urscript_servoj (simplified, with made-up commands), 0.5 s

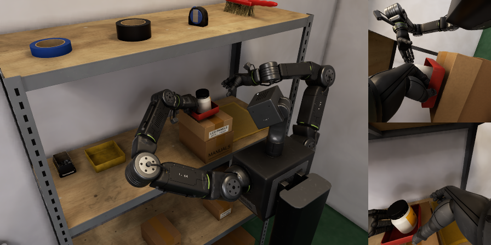R joints 161 37 -93 117 -76 78 -46, 353 -22 312, 38 64 -67, 86 -51 0, 81, tips 13 -11 103, 18 89 104, 3 90 106, -11 90 102, -24 88 86. L joints -36 118 71 111 156 -54 -69, 405 117 221, 42 -41 -81, 30 91 -30, 0, tips 13 -33 104, 17 -43 106, 4 -42 104, -11 -41 103, -23 -40 92. Torso joints 876. Camera -482 768 853, 70 -48 -53, -57 -82 0
right: servoj([2.8089, 0.6530, -1.6232, 2.0485, -1.3184, 1.3696, -0.8116])
right: rq_move(0)
right: set_thumb([0.013, -0.011, 0.103])
right: set_index([0.018, 0.089, 0.104])
right: set_middle([0.003, 0.090, 0.106])
right: set_ring([-0.011, 0.090, 0.102])
right: set_little([-0.024, 0.088, 0.086])
left: servoj([-0.6334, 2.0600, 1.2435, 1.9395, 2.7228, -0.9419, -1.2121])
left: rq_move(255)
left: set_thumb([0.013, -0.033, 0.104])
left: set_index([0.017, -0.043, 0.106])
left: set_middle([0.004, -0.042, 0.104])
left: set_ring([-0.011, -0.041, 0.103])
left: set_little([-0.023, -0.040, 0.092])
set_torso([0.876])

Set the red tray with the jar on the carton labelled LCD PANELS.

right: servoj([2.8090, 0.6544, -1.6234, 2.0536, -1.3193, 1.3684, -0.8081])
right: rq_move(2)
right: set_index([0.017, 0.089, 0.105])
right: set_middle([0.003, 0.090, 0.105])
right: set_little([-0.023, 0.088, 0.086])
left: servoj([-0.6740, 2.0861, 1.2888, 1.9461, 2.7053, -0.9028, -1.1828])
left: set_thumb([0.017, -0.063, 0.087])
left: set_index([0.016, -0.026, 0.097])
left: set_middle([0.004, -0.036, 0.101])
left: set_ring([-0.009, -0.035, 0.099])
set_torso([0.877])
